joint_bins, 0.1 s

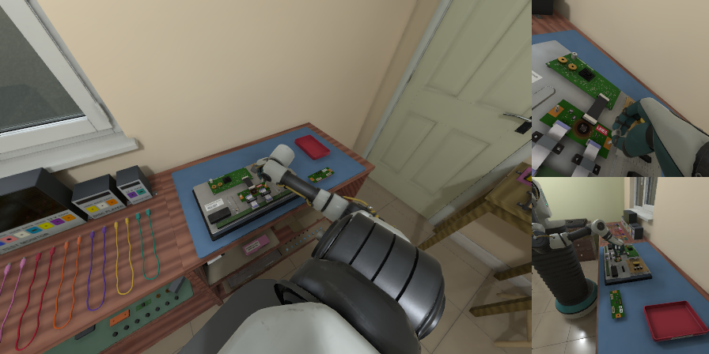R joints -1 46 104 30 -65 27, 451 -463 114, 0 0 -100, 97 -26 0, 5, tips 15 37 124, 24 58 125, 6 56 125, -10 42 57, -22 42 51. Torso joints 409. Base. Head -46 46. Camera 50 -64 713, 48 -50 -72, -72 -70 0

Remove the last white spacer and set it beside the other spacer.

145 110 118 115 120 117 0 128 128 128 128 128 128 128 128 128 128 129 127 128 128 128 128 128 128 128 128 128
